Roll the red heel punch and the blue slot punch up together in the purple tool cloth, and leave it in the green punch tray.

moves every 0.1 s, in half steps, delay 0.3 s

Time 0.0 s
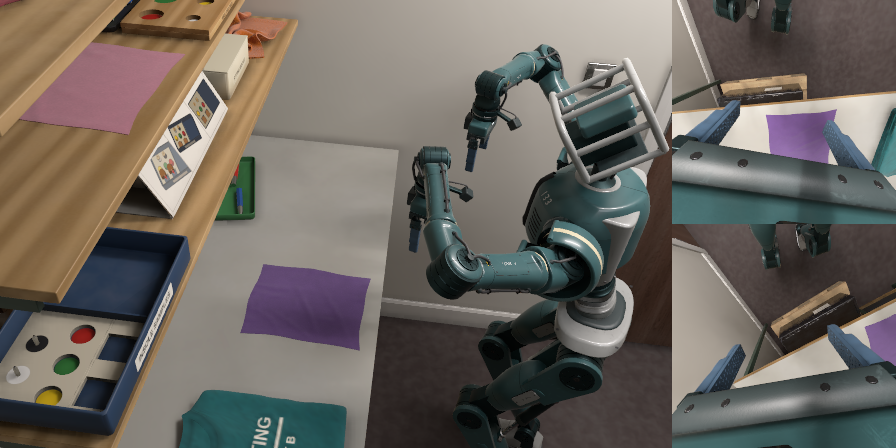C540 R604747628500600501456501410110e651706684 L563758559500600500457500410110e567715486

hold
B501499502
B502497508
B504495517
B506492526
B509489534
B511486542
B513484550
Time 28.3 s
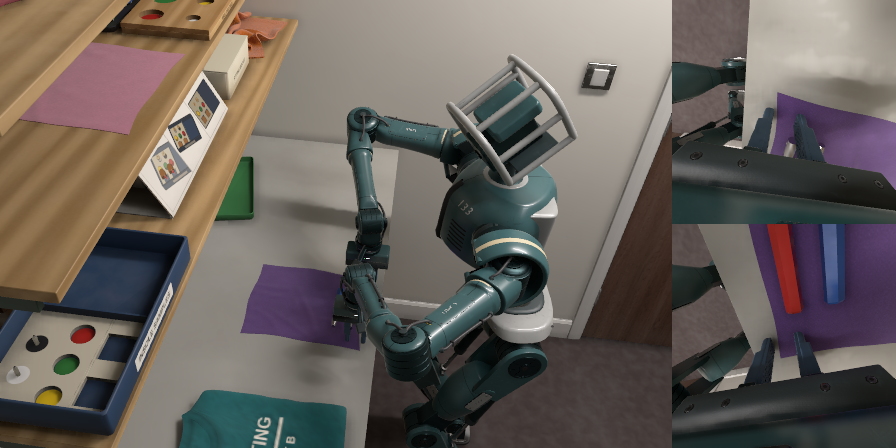C540 R533818578501600500401501514027e528738647 L525819527500600500401500515028e546743458

hold
R498510499499500497494 L500510500501500498494
R496506499499500497487 L497506501502500497487
L497506501501500496500
R503504499498498496492 L503506499501500496492
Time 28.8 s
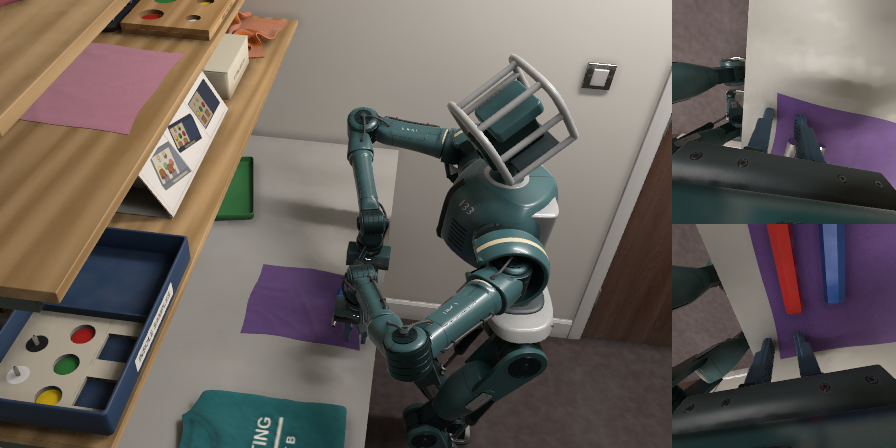C540 R533818578499600501401499514028e527738647 L525819527499600500401499514028e546743458

L503506499499500497500
R503506499499500497495 L503506499499500497495
R500506500 L503506499
L501506498
R500504500 L500504500
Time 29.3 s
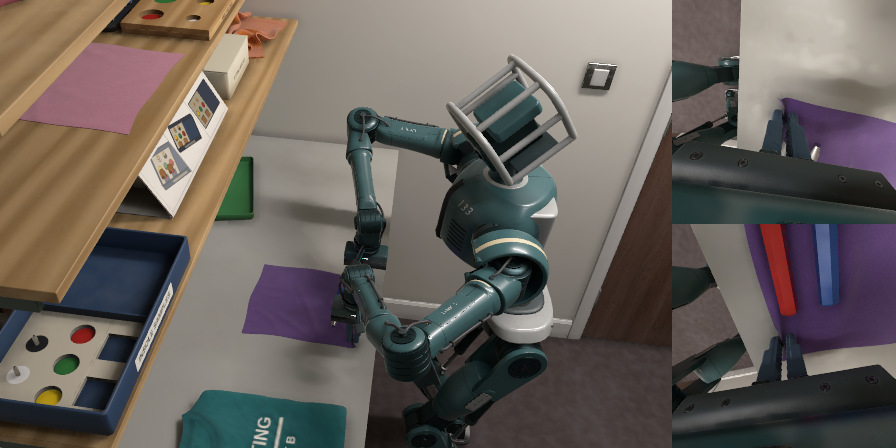C540 R531818578500600500401500514004e528738648 L524819527499600500401499514004e545743458

hold
R500502500 L498502499
R500498500 L498498499
R497486501 L496486499
R494476501 L494476501
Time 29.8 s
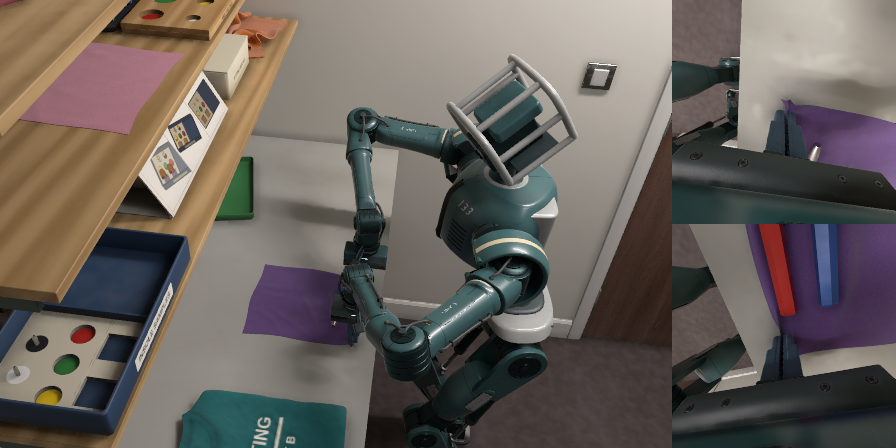C540 R531818578500600500401500514002e528738648 L524819527500600500401500515002e545743459

R494482501 L496482499
L498494499
hold
R500500500
hold
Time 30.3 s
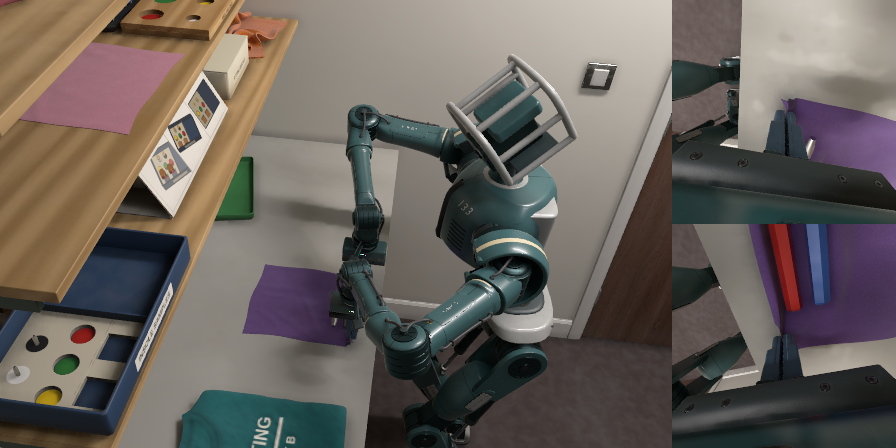C540 R530815578501600500401501514002e528736648 L523815527500600501401500515002e545742458

L500500500
R489490502 L489490502
R472474506 L472474503
R457468507e506478509 L456468505e488478514
R448474509 L450474507
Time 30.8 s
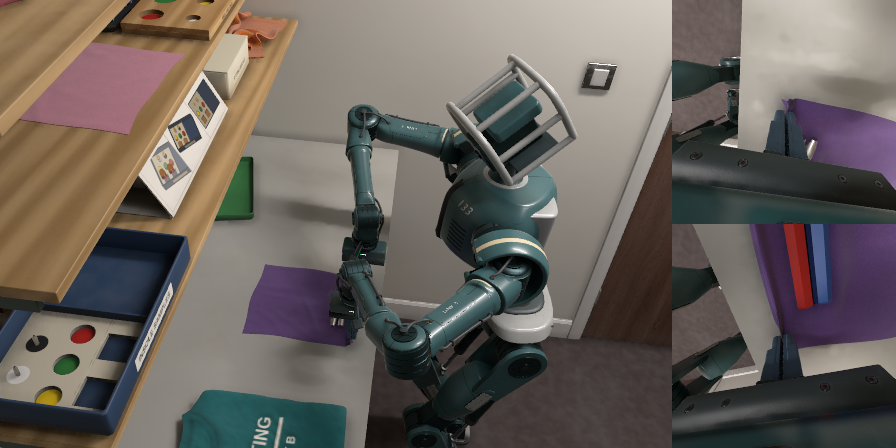C540 R529814578501600500401501514002e528736649 L522814527500600501401500514002e545741458

R446486510 L445486507
R443496510 L442496507
R447508508 L447506508
R452516507 L452516507
R460522507 L458524506
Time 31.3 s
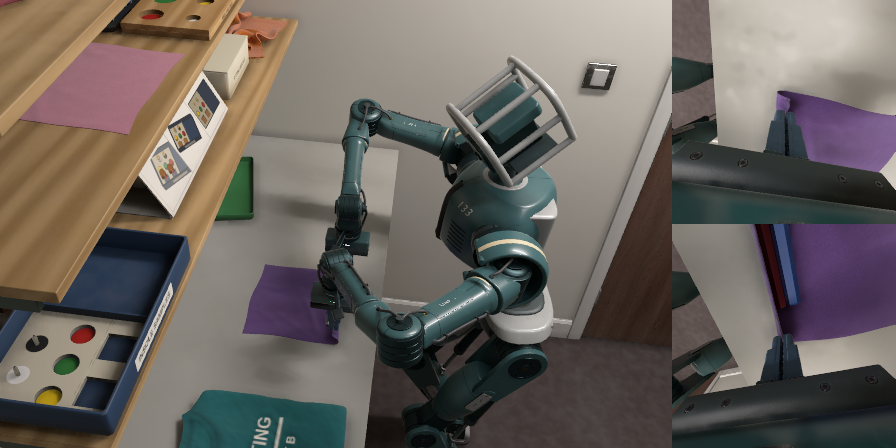C540 R518809580501600500401501514002e529733650 L510809529501600501401501515002e542738462

R462528506501500503512 L462528506499500502512
R473524504 L473522504
R490512501500500500500 L489510502
R498502499 L498502499502500501500
R500498500
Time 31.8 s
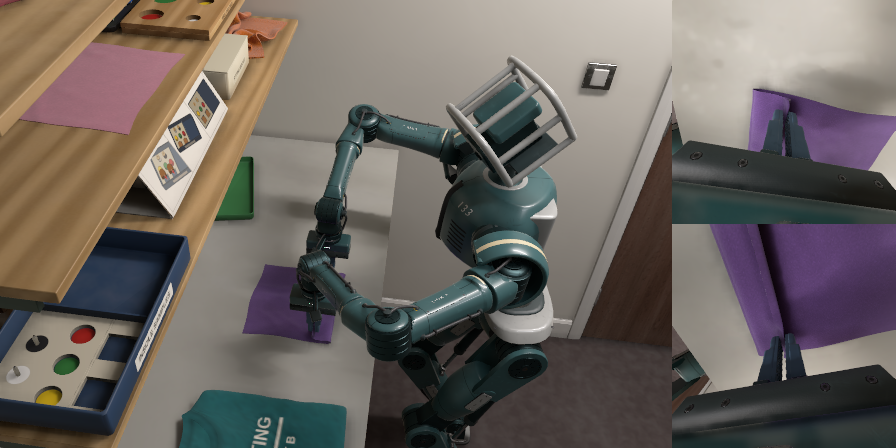C540 R506814582500600500401500514011e528737649 L499814531501600500401501515010e537741468

R494482501 L494484501
R484458502500500500503 L485460504500500500503e497474508
R461456505e501478496 L461454508
R433472506500500500504 L435470512500500500504
R413490507 L414490517
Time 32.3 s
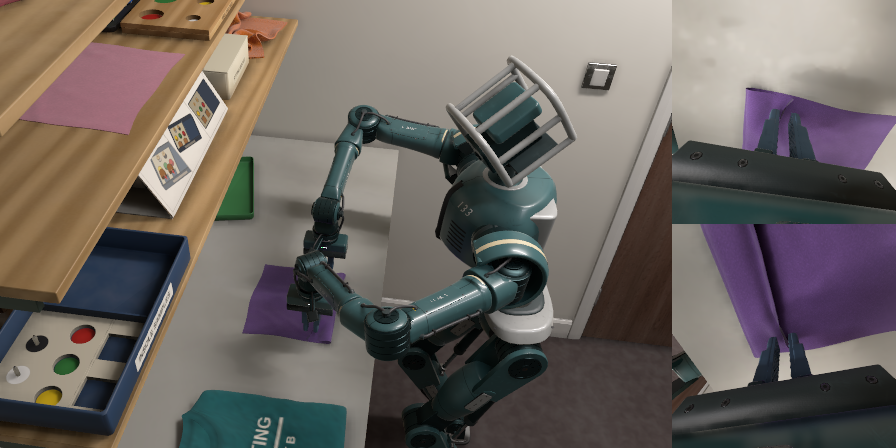C540 R505812582501600500401501514014e528737649 L497813531500600501401500515015e537742469

R408504509500500500503 L407504520500500500504
R404504511 L405504521
R405504509499500502504 L406504519499500502503
R413506507 L412506516
R423506507 L424504517
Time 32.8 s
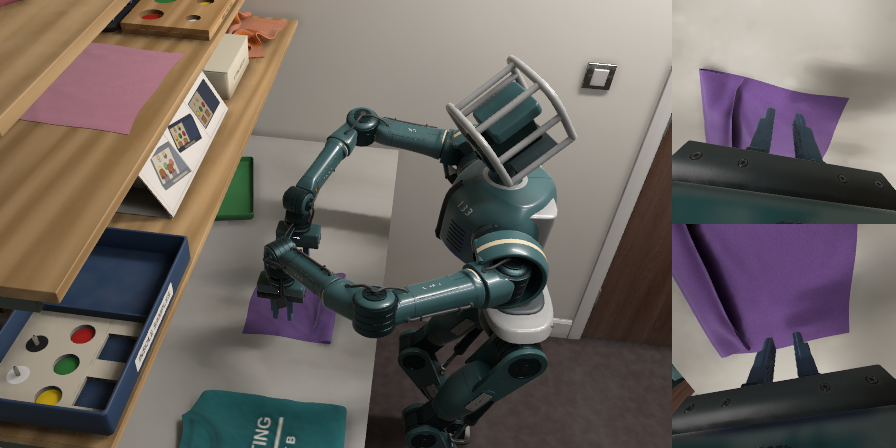C540 R485807584501600500401501514024e527736644 L478807535501600501401501514025e531739481

R433504506502500501500 L432504515
R455502503 L453504510
R480502501
L496500499
hold
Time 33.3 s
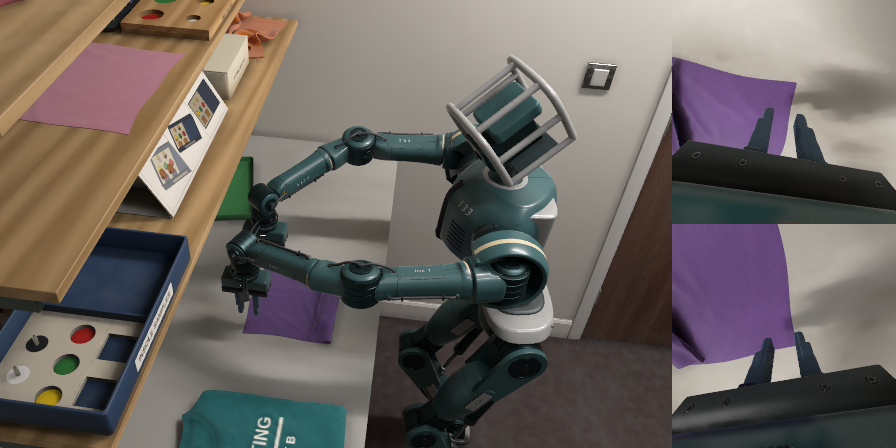C540 R465808586501600500401501514028e525742630 L458809539501600501401501514028e525745504

hold
R501516503 L503518495
R504540508499502502500 L507540486499500502500
R506546509 L507546486
R504536505 L503534492499500502500
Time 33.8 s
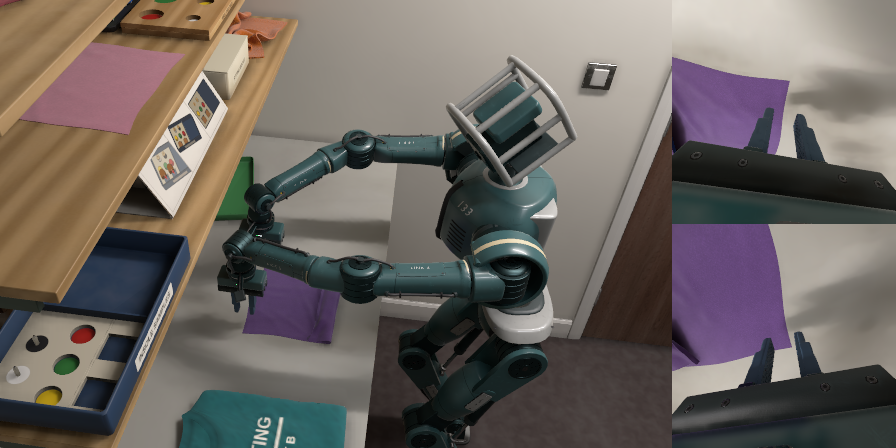C540 R463809586501600500401501514028e524743627 L456809539500600500401500514028e524745509

R502524501 L501524498
R500522500 L501522498
R500516500 L500516500
hold
hold
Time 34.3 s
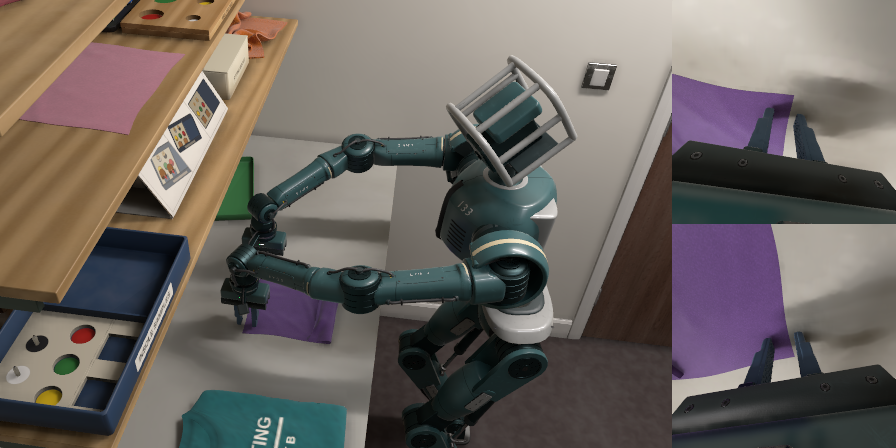C540 R464818587500600500401500515028e525747629 L458818536499600500401500514028e525750506

R501508498500500500494 L500506500500500500494
R503506499502500501487 L503506499500500500487
R501504498
R500504500499500502493 L500504500502500501491
L500504500
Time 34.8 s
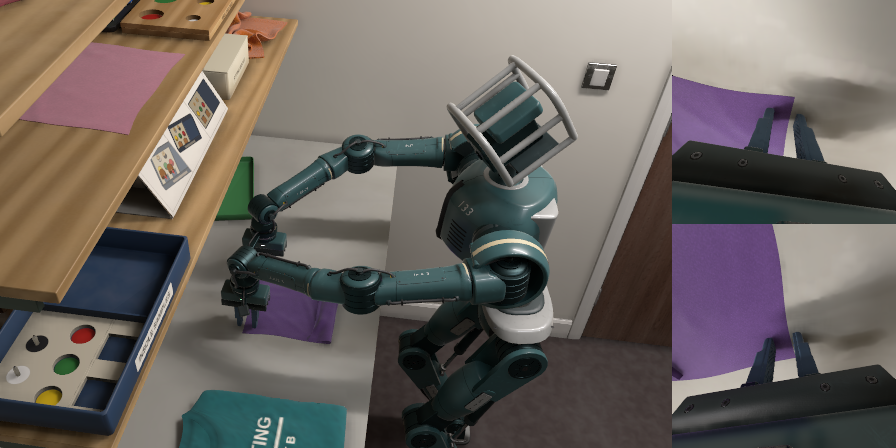C540 R465818587500600500401500515020e525748629 L458819536500600500401500514023e525751506

R499504502500500500495 L501504498500500500495
R500504500 L501506498500500500495
R502504501 L501504498e499492494
hold
hold
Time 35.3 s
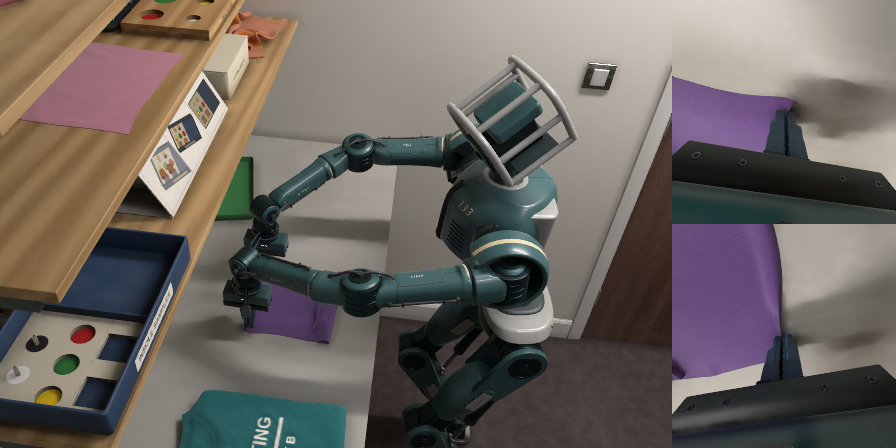C540 R466818587500600500401500514002e525748630 L459819536500600500401500514002e525750504

R502502501 L501502498
R502498501500500500500 L503498499
R504486501 L506486499
R506476499 L506476499
R506480499 L504480498
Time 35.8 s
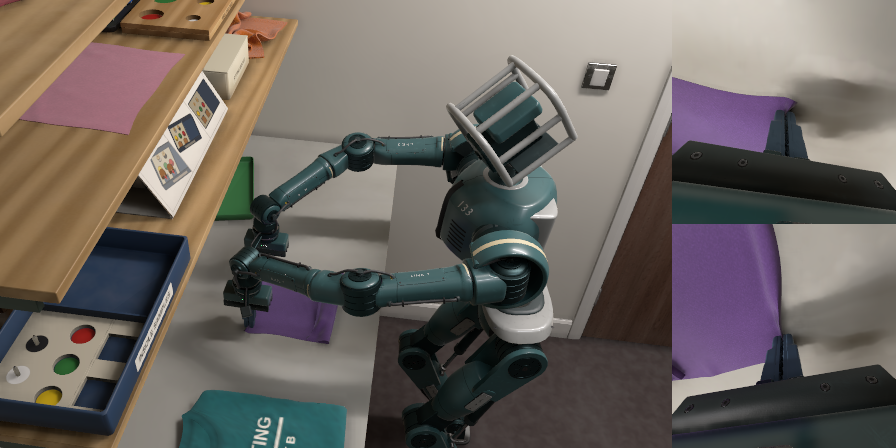C540 R466818587500600500401500514002e525747630 L459819536499600500401499514002e525749503

hold
L500500500
hold
hold
R524468497 L524468497
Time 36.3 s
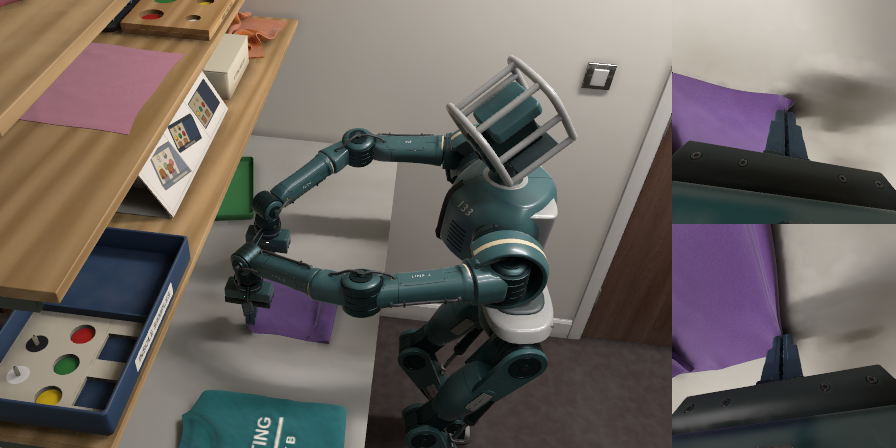C540 R467815587500600500401500514002e525745632 L460815536499600500401499514002e525747501

R549436494 L549436492
R564420494 L563420489
R568428492e512444544 L570428489e523450433
R576440490 L577442486
R587452488 L588454484499500497500
R597468488 L598468483
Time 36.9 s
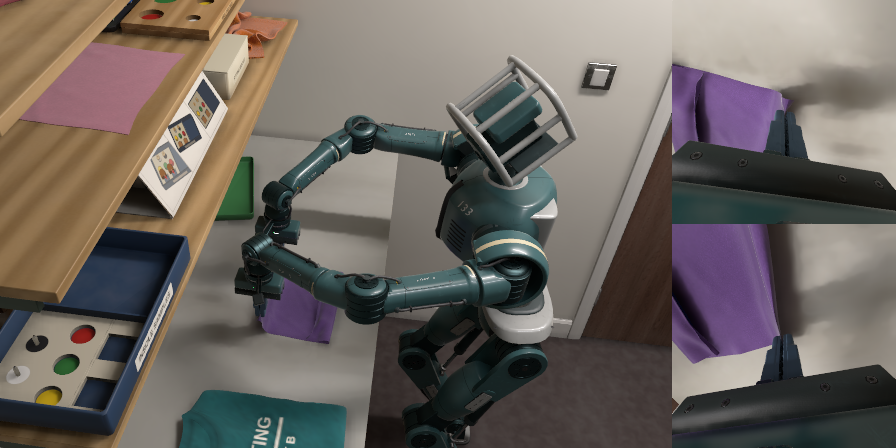C540 R475804586499600500401499514002e526737640 L468805535499600500401499514002e528740489

R601480488 L602480484e538482436
R604492488 L605492483e539484442
R604498485 L604500480
R598512486 L599512481
R591526489 L592526484
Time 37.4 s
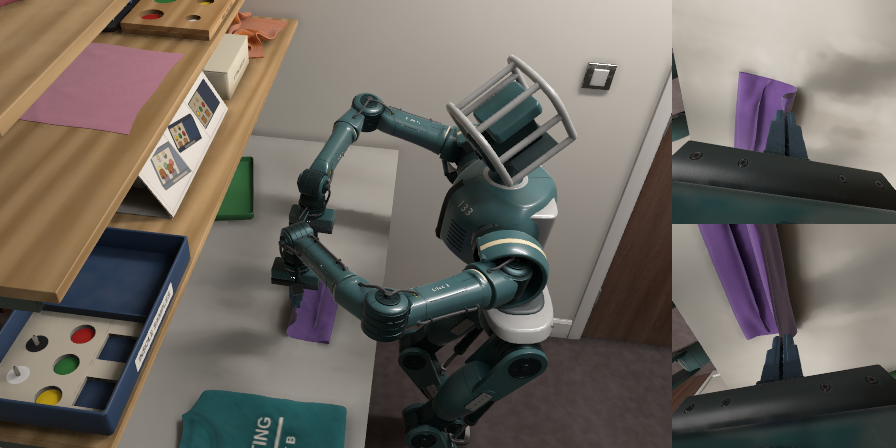C540 R498793583499600500401499514002e530727650 L491794532498600500401498514002e536732471

R583542490e497502493 L582542485
R576550490e493512486 L577550486
R572554490e489518483 L571556487
R568556492 L565558488
R555552493 L555550489
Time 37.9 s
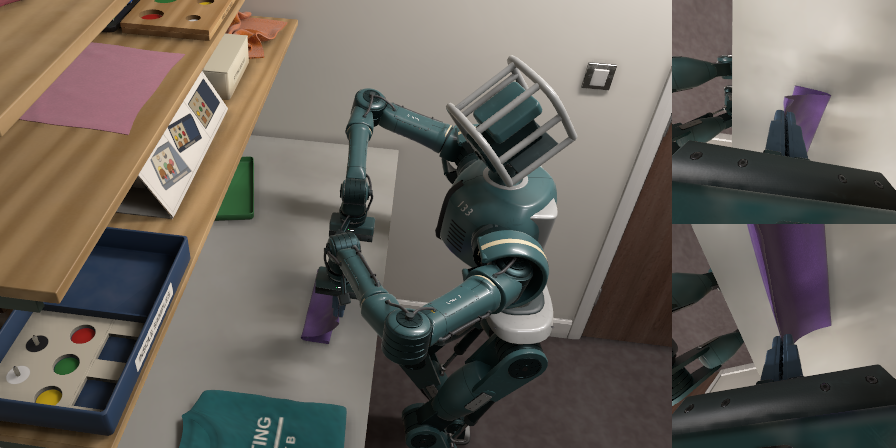C540 R523797579499600500401499515002e531726652 L516798528498600501401498514002e545733459

R542544494 L543542490
R535540497 L533540493
R530536498501500498512 L528538494498500499512e501512498
R520524499 L519524493
L507508497
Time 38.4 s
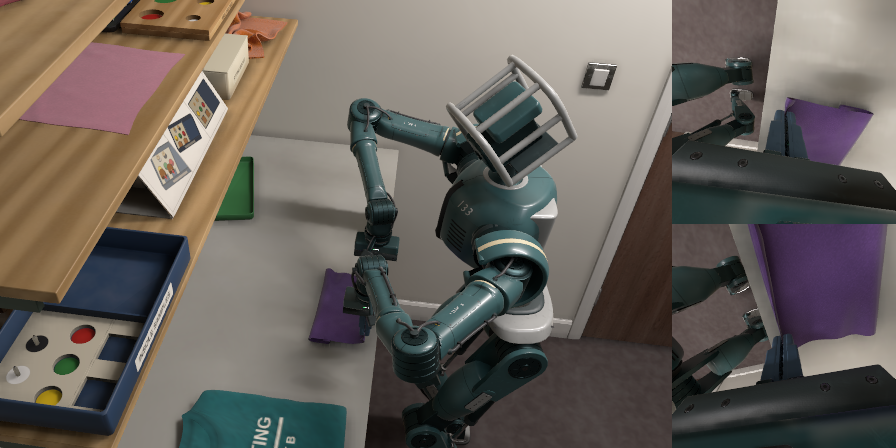C540 R538810576499600500401499514002e528731646 L531811526499600501401499514002e549739455

hold
L502496501
R500488500 L503472499
R500472500 L499446494500500500505
R500464500 L489436473
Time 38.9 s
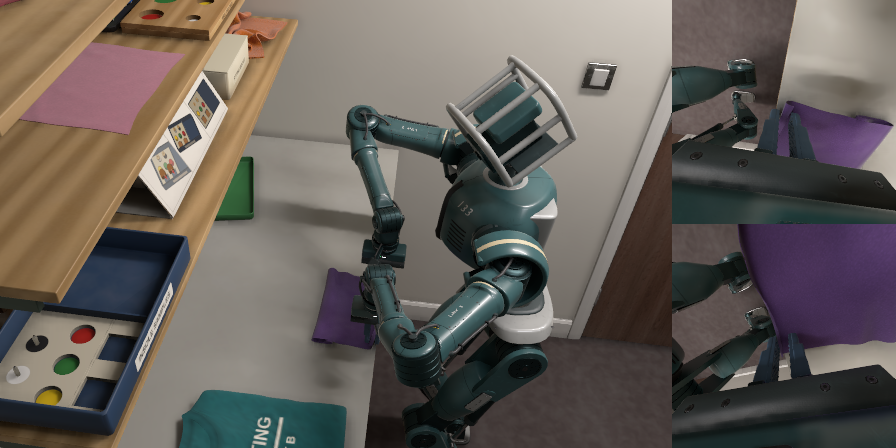C540 R543815576499600500401499515014e527734644 L535816525499600500401499515014e550741454

R500464500500500500503 L475442450500500500511
R493466500 L464450431
R482466502500500500507 L460456423500500500507
R471470505 L457458421
R461474505500500500506e508480517 L457458421500500500506
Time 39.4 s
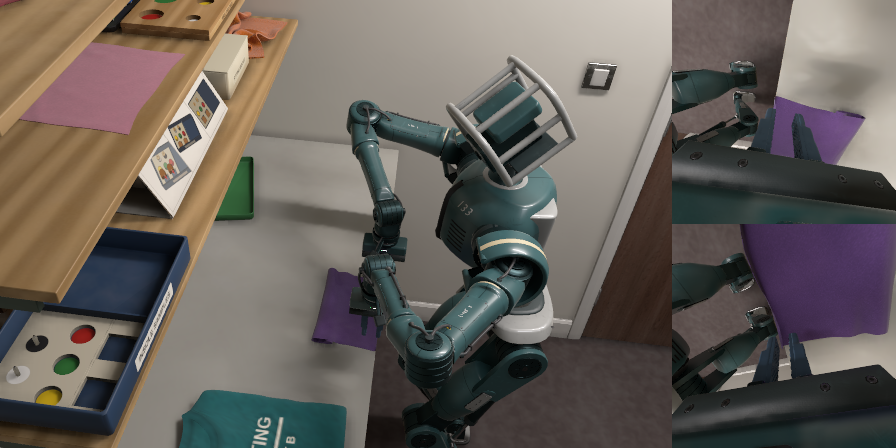C540 R542808576499600500401499514017e528730646 L532802518499600500401499514026e560736447

R455478506 L458458419
R458480506 L460460423
R475486505 L474476452
R492494502
hold
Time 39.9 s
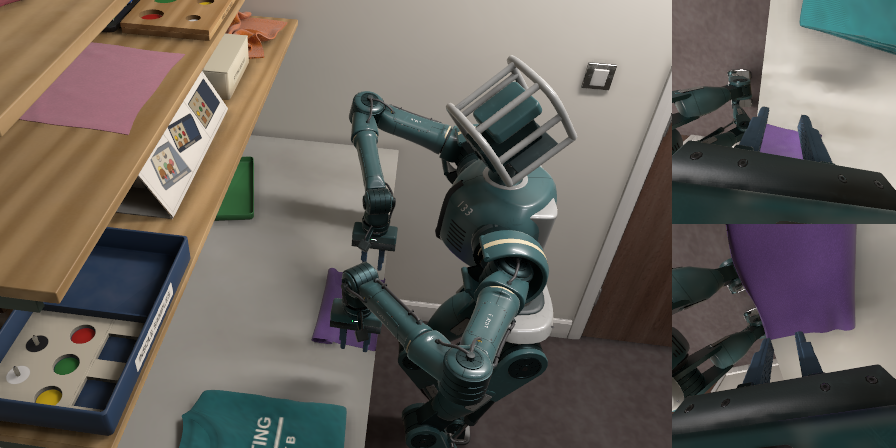C540 R533801578500600500401500514030e530726650 L522791496499600501401499514040e573736440

L500500500
B500500501
L500500500 B499498507
B498495519
B497491533
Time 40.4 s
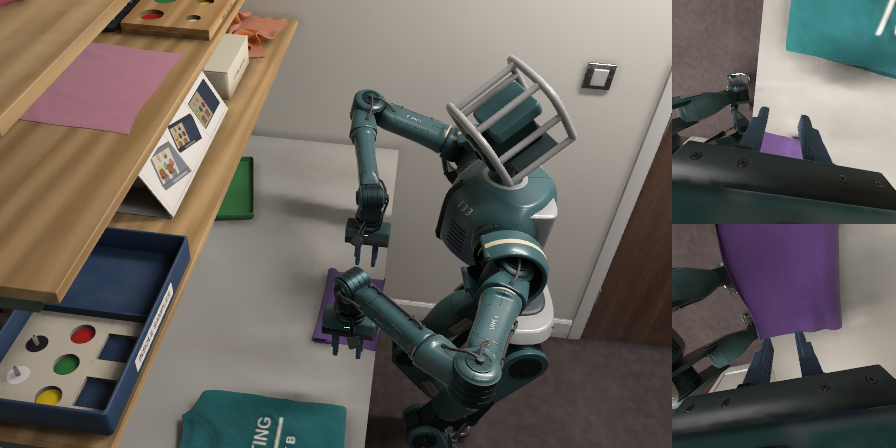C540 R531799578500600500401500514030e530726650 L519789492499600500401499514040e573736440

R500500500 B496487546
B496484556
B495481565
B494480572
B494479576
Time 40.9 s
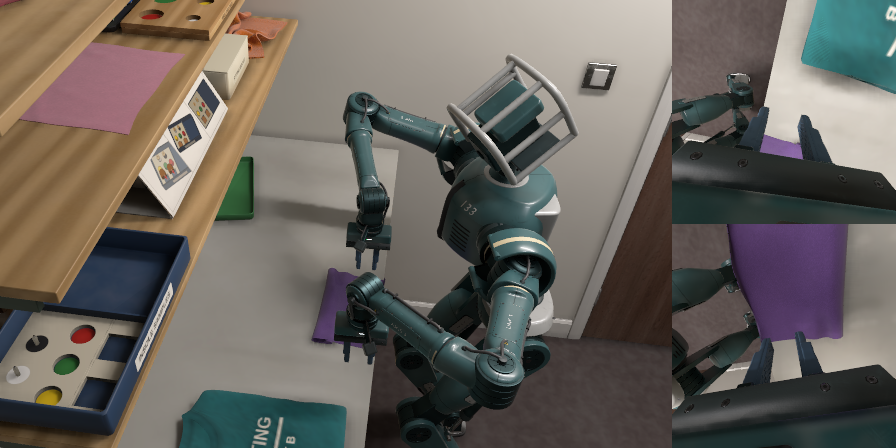C540 R532799573500600500400500503030e522726644 L530789486499600500400499503040e592736441

B494479576
B495479575
B495480571
B495482565
B495485556
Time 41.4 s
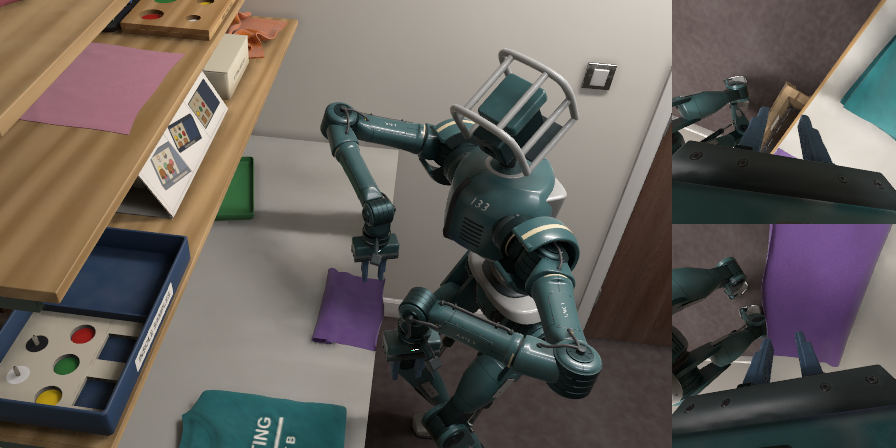C540 R536799562500600500403500476030e507726627 L557789478499600500403499476040e630736451

B496488545
B497491532
B499495519
hold
hold
